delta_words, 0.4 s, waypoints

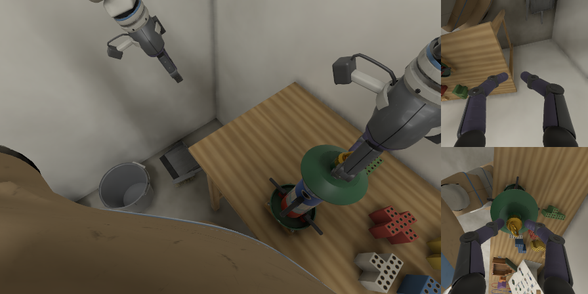R 193 279 137, 1 100 0, 71 0 71, 35, tips 0 -26 146, 0 25 146. L -115 360 425, 30 94 16, -45 0 89, 21, tips 0 19 146, 0 -19 146. Base. Head 23 60. Camera 592, 0 87 50, 100 0 0

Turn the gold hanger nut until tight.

R right 1 away 1 ccw 13 close 10t500503500i500494500 L right 0t500500500i500499500 B500500500
